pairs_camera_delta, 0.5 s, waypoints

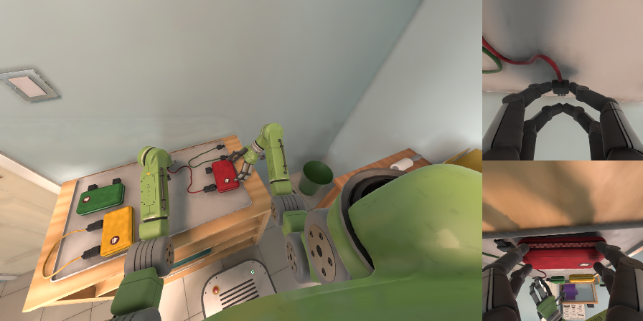R -28 43 784, -61 62 48, 30 75 -59, 104, tips 18 -60 147, 18 60 147, -18 59 146, -18 -59 146. L -385 14 800, -31 9 95, -86 40 -32, 22, tips 19 15 147, 18 -23 147, -18 -5 144, -18 7 144. Base. Head -22 52. Camera 699, 0 -62 -79

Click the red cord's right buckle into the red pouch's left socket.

R: position x=+0 y=+0 z=+0 grip=-1 thumb thumb_x=+0 thumb_y=+0 thumb_z=+0 index index_x=+0 index_y=+0 index_z=+0 middle middle_x=+0 middle_y=+0 middle_z=+0 ring ring_x=+0 ring_y=+0 ring_z=+0 | L: position x=+53 y=+7 z=-5 rotation rx=-0.1 ry=+22.4 rz=+27.7 grip=-16 thumb thumb_x=+0 thumb_y=-14 thumb_z=-6 index index_x=+0 index_y=+22 index_z=-8 middle middle_x=+0 middle_y=+9 middle_z=-4 ring ring_x=+0 ring_y=-9 ring_z=-4 | base forward=+0 left=+0 turn_left=+0.0
